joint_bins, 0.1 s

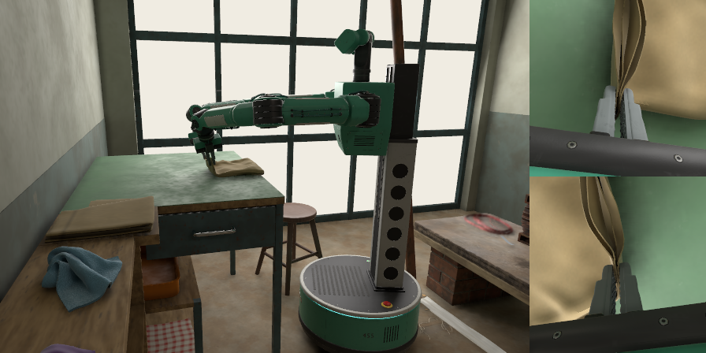R joints 88 1 -95 32 113 -93 -77, 742 -11 867, -29 24 -93, 92 33 -20, 6. L joints 91 31 -99 76 -67 69 -29, 690 118 869, -7 -39 -92, -92 -33 21, 7. Torso joints 551. Base. Camera 348 1745 1225, 7 -97 -25, -100 -7 1

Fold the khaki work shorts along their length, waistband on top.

126 126 128 125 127 130 126 14 126 127 128 126 127 127 127 17 128 128 128 128
